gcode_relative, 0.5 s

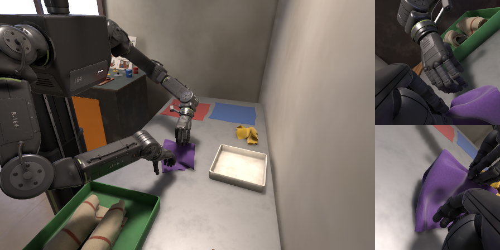R 380 -13 846, 1 3 -100, 24 97 4, 46, tips 12 10 104, 18 68 105, 4 69 105, -11 69 102, -23 71 91. L 413 102 897, 2 -31 -95, -5 95 -31, 0, tips 12 -27 105, 17 -39 105, 5 -40 106, -11 -38 102, -23 -40 92. Base. Camera 627 -608 1383, -21 85 -48, 97 26 3

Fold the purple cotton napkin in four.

T1 G91 G1 X-2.1 Y25.9 Z-18.4 A-0.3 B0.4 C-2.8 S45.6
